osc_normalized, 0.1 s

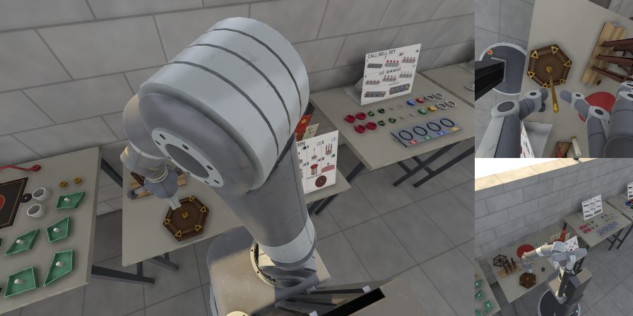R 377 261 1019, 9 1 -100, 97 21 9, 21, tips 0 -23 176, 30 121 160, 0 21 178, -30 119 162. Base. Camera 9 133 1680, 55 -19 -81, -33 -95 0

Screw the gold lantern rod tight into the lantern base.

[0.000, 0.000, 0.000, -0.002, -0.003, 0.263, 0.72, 0.000, 0.000, 0.000, 0.000, 0.000, 0.000, 0.000, 0.000, 0.000, 0.000, 0.000, 0.000, 0.000, 0.000, 0.000]
